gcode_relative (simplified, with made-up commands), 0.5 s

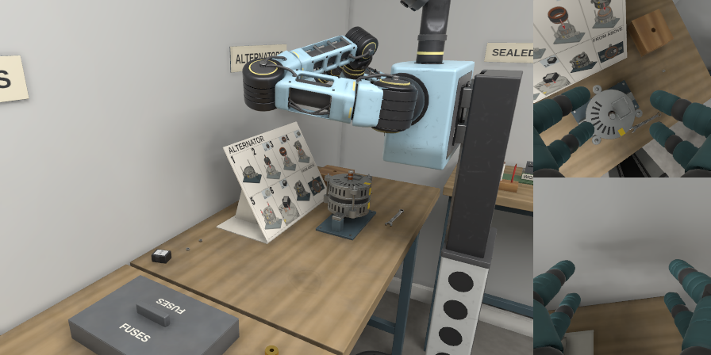R 585 -302 330, 79 -9 -61, -11 -99 0, 87, tips 19 -52 131, 19 52 131, -19 52 131, -19 -52 131. L 283 -44 350, 31 -39 -87, -49 -85 20, 49, tips 18 31 116, 19 -35 121, -19 -34 120, -19 34 120. Base. Camera -151 1065 565, 50 -79 -34, -85 -53 0

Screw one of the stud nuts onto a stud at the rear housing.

T1 G91 G1 X0.0 Y0.5 Z0.2 A0.0 B0.0 C0.0 S86.6
T2 G91 G1 X69.9 Y102.3 Z-17.5 A-0.2 B0.7 C17.5 S21.2
T2 M100 (thumb) -0.3 -9.4 -2.4
T2 M100 (index) 0.0 10.2 -2.9
T2 M100 (middle) 0.0 9.1 -2.6
T2 M100 (ring) 0.0 -9.1 -2.6
